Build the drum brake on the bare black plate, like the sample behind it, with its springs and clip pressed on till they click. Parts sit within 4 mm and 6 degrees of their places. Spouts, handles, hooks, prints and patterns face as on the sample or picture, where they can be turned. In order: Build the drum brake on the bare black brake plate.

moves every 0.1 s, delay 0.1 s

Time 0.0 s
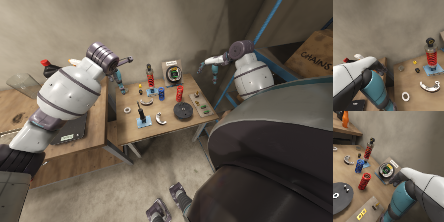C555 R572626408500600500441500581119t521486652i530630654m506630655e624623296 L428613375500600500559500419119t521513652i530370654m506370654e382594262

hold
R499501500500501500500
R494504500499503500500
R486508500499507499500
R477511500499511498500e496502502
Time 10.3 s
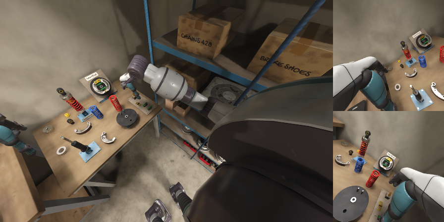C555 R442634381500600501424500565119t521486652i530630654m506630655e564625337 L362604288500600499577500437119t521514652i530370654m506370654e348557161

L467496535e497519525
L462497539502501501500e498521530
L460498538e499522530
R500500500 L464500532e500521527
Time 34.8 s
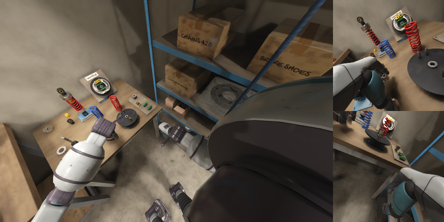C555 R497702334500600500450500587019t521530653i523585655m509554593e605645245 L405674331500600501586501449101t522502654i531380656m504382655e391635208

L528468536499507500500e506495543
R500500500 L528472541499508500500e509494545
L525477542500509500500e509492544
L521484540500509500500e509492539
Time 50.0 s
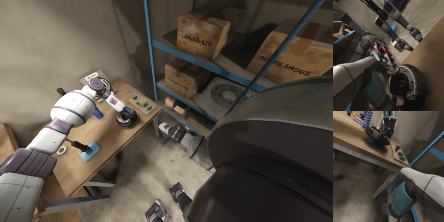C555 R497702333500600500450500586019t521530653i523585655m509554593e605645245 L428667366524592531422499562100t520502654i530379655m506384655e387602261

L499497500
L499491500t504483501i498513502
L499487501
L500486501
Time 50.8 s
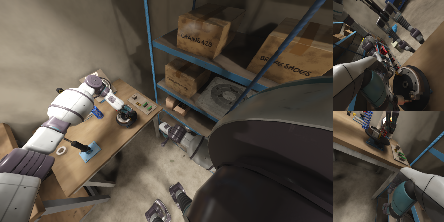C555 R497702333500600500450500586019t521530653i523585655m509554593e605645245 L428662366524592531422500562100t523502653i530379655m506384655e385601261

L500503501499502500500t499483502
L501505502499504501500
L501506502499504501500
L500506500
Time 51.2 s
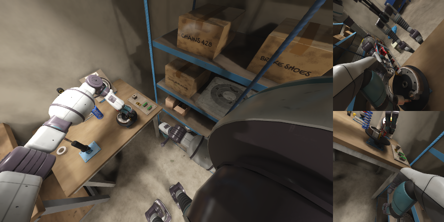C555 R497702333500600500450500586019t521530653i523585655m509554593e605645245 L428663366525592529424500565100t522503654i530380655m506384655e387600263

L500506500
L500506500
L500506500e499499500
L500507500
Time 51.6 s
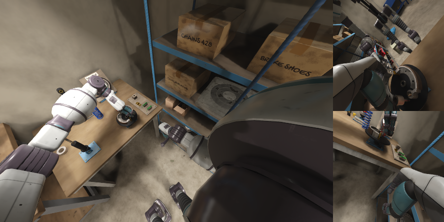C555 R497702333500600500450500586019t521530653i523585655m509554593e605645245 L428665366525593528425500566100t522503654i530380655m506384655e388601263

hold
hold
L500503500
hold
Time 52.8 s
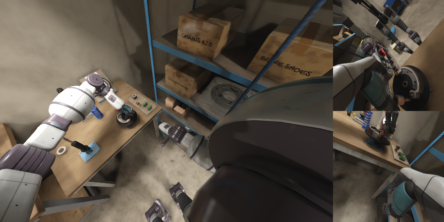C555 R497702333500600500450500586019t521530653i523585655m509554593e605645245 L428662366525593529425500566100t523503654i530380655m506384655e386599263

hold
hold
hold
L500502500501499500500t499483501
L500505501
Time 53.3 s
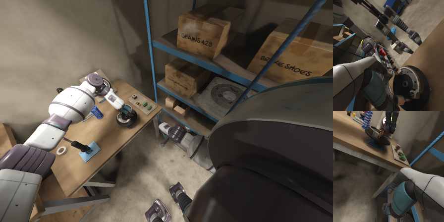C555 R497702333500600500450500586019t521530653i523585655m509554593e605645245 L428662366525593529425500566100t523503654i530380655m506384655e386599263

L500507500500499501500
L500507500
L500506500
L500506500
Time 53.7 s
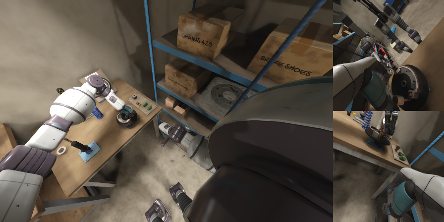C555 R497702333500600500450500586019t521530653i523585655m509554593e605645245 L428664366524593529424499565100t522503654i530380655m506384655e387600263

L500506500
L500507500
hold
hold
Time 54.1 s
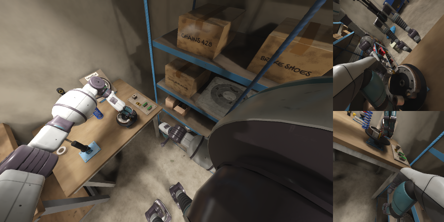C555 R497702333500600500450500586019t521530653i523585655m509554593e605645245 L428667366523593529424499565100t521503653i530379655m506384655e388601263

hold
L500502500
L500501500
L500496500t502483502
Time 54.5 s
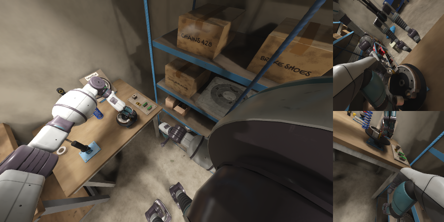C555 R497702333500600500450500586019t521530653i523585655m509554593e605645245 L428667366523593530424498565100t520503653i530380655m506384655e388601263

L500491500
L500487500
L500486500
L500491500
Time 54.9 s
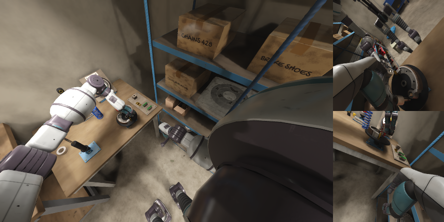C555 R497702333500600500450500586019t521530653i523585655m509554593e605645245 L428663366523593529424499565100t522503654i530380655m506384655e387600262

hold
hold
L500500500
hold
L501503499
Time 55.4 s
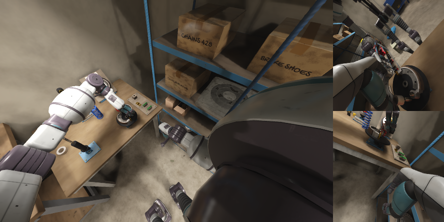C555 R497702333500600500450500586019t521530653i523585655m509554593e605645245 L428661366523593529424499565100t522503654i530380655m506384655e387599262

L502506498e500500499
L502507498
L500506499
L500507499
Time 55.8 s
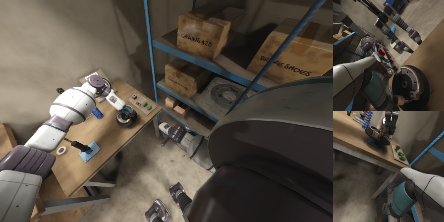C555 R497702333500600500450500586019t521530653i523585655m509554593e605645245 L428663366523593529424499565100t522503654i530380655m506384655e386600262

L500506500
L500506500
L500507500
hold
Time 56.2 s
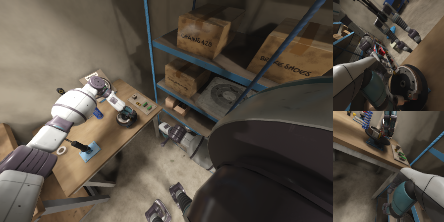C555 R497702333500600500450500586019t521530653i523585655m509554593e605645245 L428667366524593529424499565100t521503654i530380655m506384655e387601262

L500503500
hold
hold
L500497500
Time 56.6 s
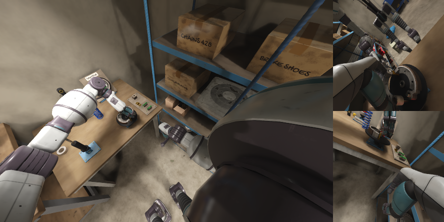C555 R497702333500600500450500586019t521530653i523585655m509554593e605645245 L428667366523593530424498565100t521503654i530379655m506384655e387601263

L500491500
L500487500
L500486500
L500491500
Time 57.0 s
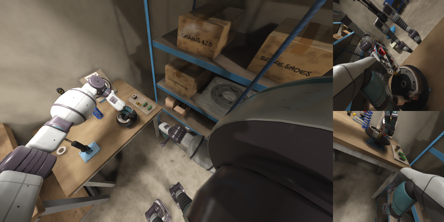C555 R497702333500600500450500586019t521530653i523585655m509554593e605645245 L428664365523593529424499565100t522503654i530380655m506384655e387600262

L500496500
hold
hold
L500503501499501499500
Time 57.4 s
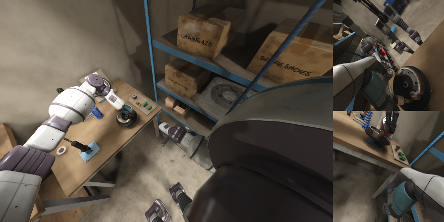C555 R497702333500600500450500586019t521530653i523585655m509554593e605645245 L428662366523593529424499565100t522503654i530380655m506384655e386600262

L500505502
L500507502
L500506501
L500506500
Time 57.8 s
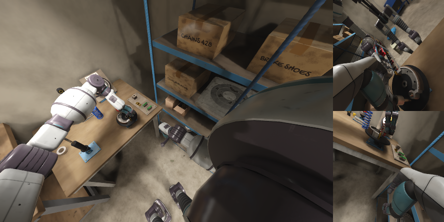C555 R497702333500600500450500586019t521530653i523585655m509554593e605645245 L428664366525593528424500565100t522503654i530380655m506384655e388600263

L500506500
L500507500
L501507500
hold
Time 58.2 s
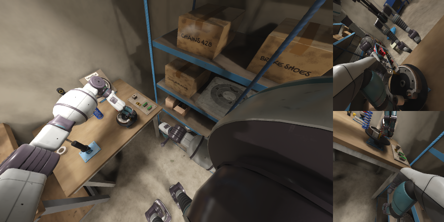C555 R497702333500600500450500586019t521530653i523585655m509554593e605645245 L428667366524593528424500565100t521503654i529379655m506384655e389601264

L500503500
hold
L500503500
L500502500
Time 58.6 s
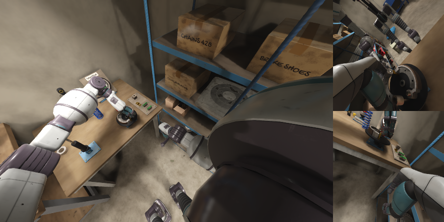C555 R497702333500600500450500586019t521530653i523585655m509554593e605645245 L428667367524593529424499565100t521503654i529379655m506384655e389601264

L500497500e497496501
L500491500
L500487500
L500486500
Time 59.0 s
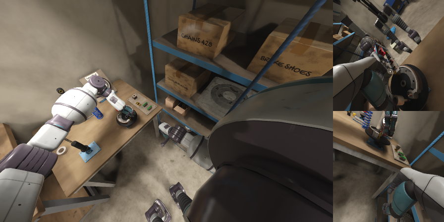C555 R497702333500600500450500586019t521530653i523585655m509554593e605645245 L428664366524593528424500565100t522503654i529380655m506384655e387599263

L500491499
hold
hold
hold
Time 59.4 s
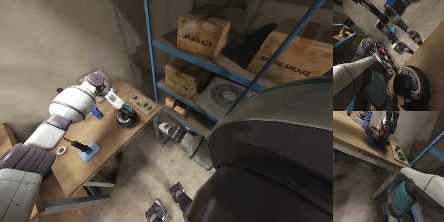C555 R497702333500600500450500586019t521530653i523585655m509554593e605645245 L428662366524593528424500565100t522503654i529380655m506384655e387599263

L499503499
L498506498
L498508498
L499507499
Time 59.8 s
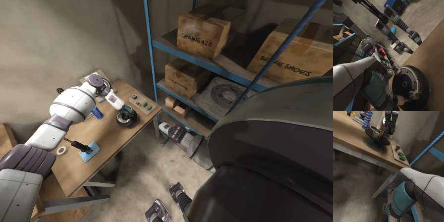C555 R497702333500600500450500586019t521530653i523585655m509554593e605645245 L428663366525593528424500565100t522503654i529380655m506384655e387599263

L500506500
L500506500
L500506500
L500507500
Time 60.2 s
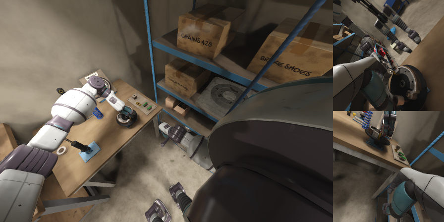C555 R497702333500600500450500586019t521530653i523585655m509554593e605645245 L428666366525593528424500565100t522503654i529380655m506384655e388600263

hold
L500504500500499500500
hold
hold
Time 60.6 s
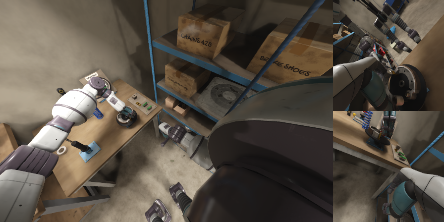C555 R497702333500600500450500586019t521530653i523585655m509554593e605645245 L428667366524593529424499565100t520503654i529379655m506384655e388601263

L500497500
L500491500
L499487500
L499486500
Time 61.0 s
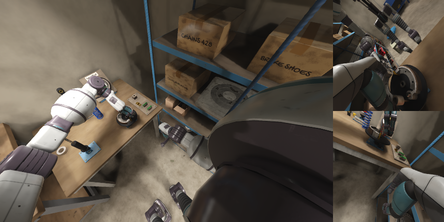C555 R497702333500600500450500586019t521530653i523585655m509554593e605645245 L428665366524593529424500565100t522503654i529380655m506384655e387601262

hold
L500497500
hold
hold
hold
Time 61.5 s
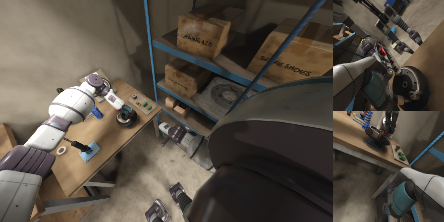C555 R497702333500600500450500586019t521530653i523585655m509554593e605645245 L428662366524593529424500565100t522503654i529380655m506384655e386600262

hold
R494495494
R487489487
R478481478
R471476472
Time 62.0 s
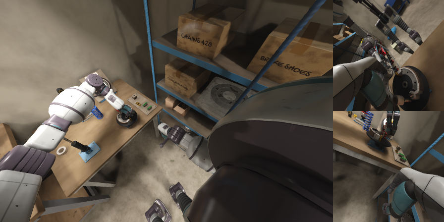C555 R495700331500600500450500586019t521530653i523585655m509554593e603646243 L428662366524593529424500565100t522503654i529380655m506384655e386600262

R470475470e477509486
R473478473e479508488
R480483480
R486489487
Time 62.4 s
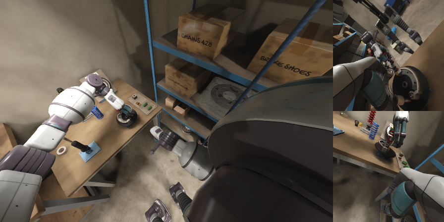C555 R483690319500600501450500587019t521530653i523585655m509554593e595650238 L428662366524593529424500565100t522503654i529380655m506384655e387600263

R493495493
hold
hold
R500500500
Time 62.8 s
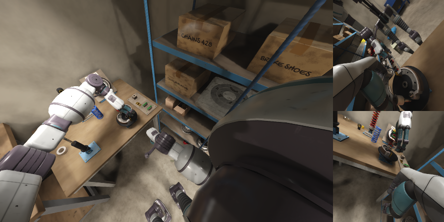C555 R479687316500600500450500586019t521530653i523585655m509554593e591651235 L428662366524593529424500565100t522503654i529380655m506384655e386600262

L501500500
L502503500500501500500
L504507501500501499500
L503508501
L502507501
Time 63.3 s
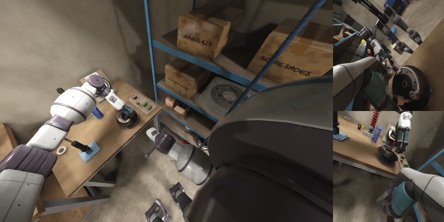C555 R479687316500600500450500586019t521530653i523585655m509554593e591651235 L429664366525593528424501565100t522503654i529380655m506384655e388601263

L500506500
L500506500e501498502
L500506500e501498502
L500506500e501500501
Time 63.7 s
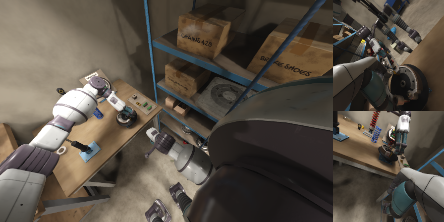C555 R479687316500600500450500586019t521530653i523585655m509554593e591651236 L429667366525593528424501565100t522503654i529380655m506384655e388601263

hold
hold
hold
hold
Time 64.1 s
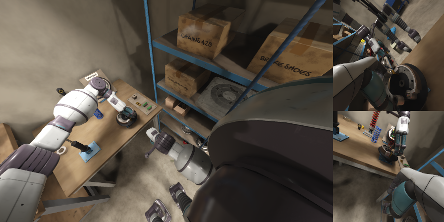C555 R479687316500600500450500586019t521530653i523585655m509554593e591651236 L429668366525593528424501565100t522503654i529379655m506384655e389601264

L500505500
L500510500
L500513500500501500500
L500512499
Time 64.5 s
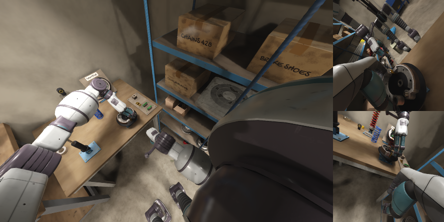C555 R479687316500600500450500586019t521530653i523585655m509554593e591651236 L429671366525593528424501565100t522503654i529380655m506384655e389602264

L500510499500502500500
L499509499500503500500
hold
L500501500500501501500
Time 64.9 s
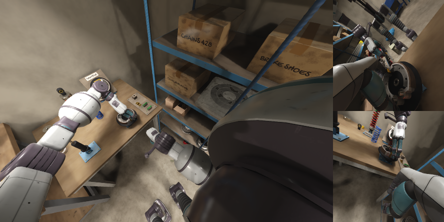C555 R479687316500600500450500586019t521530653i523585655m509554593e591651236 L429675366526592527427501568100t522503654i529379655m506384655e391603265

hold
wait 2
Lt500492501i499507501m500502500
Lt501500500i500501500m500501500
Lt500501500i500499500m500499500
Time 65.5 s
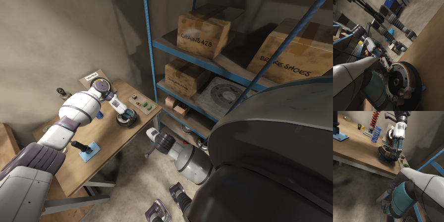C555 R479687316500600500450500586019t521530653i523585655m509554593e591651236 L429675366526593527427500568101t522503654i529379655m506384655e392603265

hold
Lt500500501i500499500m500498500
Lt500500501i500499500
Lt500504500i500496500m501494500
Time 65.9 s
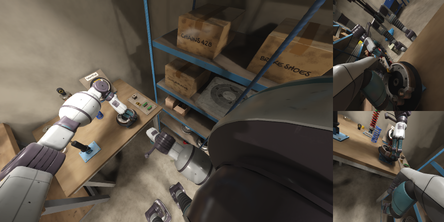C555 R479687316500600500450500586019t521530653i523585655m509554593e591651236 L429675366526593527427500568106t522506654i529377655m505382655e392603265

Lt500508498i500494499m500488500
Lt500509497i500492498m500488500
Lt500506498i500495498
Lt500502500i500498500
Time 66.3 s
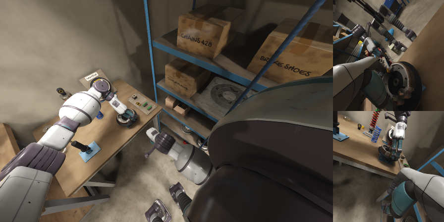C555 R479687316500600500450500586019t521530653i523585655m509554593e591651236 L429675366526593527427500568119t522514652i529370653m506371655e392603265

Li500501501
hold
hold
L500496500
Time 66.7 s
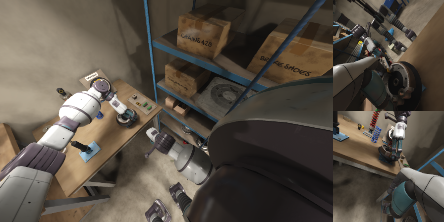C555 R479687316500600500450500586019t521530653i523585655m509554593e591651236 L429675366526593527427500568119t521514652i529371654m506370655e392603265

L500488500
L499479500
L500472499
L500473499
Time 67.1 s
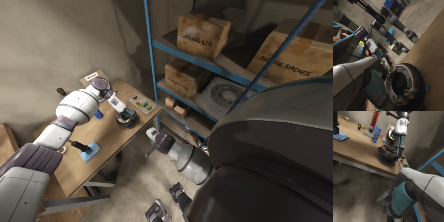C555 R479687316500600500450500586019t521530653i523585655m509554593e591651236 L428669366526593527427500568119t521514652i529372654m506370655e390601265

L500478500e493491500
L500487500e495493502
hold
hold
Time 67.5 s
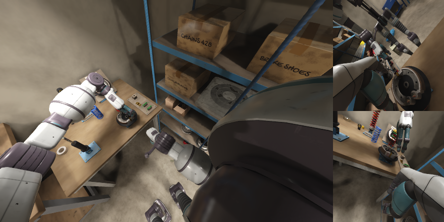C555 R479687316500600500450500586019t521530653i523585655m509554593e591651236 L428661365526593527427500568119t521514652i529372654m506370655e387598264

L500500500
hold
hold
hold
Li499498499m500508500
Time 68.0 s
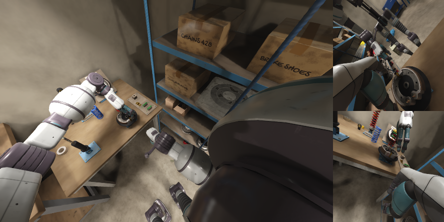C555 R479687316500600500450500586019t521530653i523585655m509554593e591651236 L428661365526593527427500568119t521514652i529372654m506370655e387598264

Li497498499m500536494
Li494498499m501565470
Li494497498m502563450
Li495498499m503538447
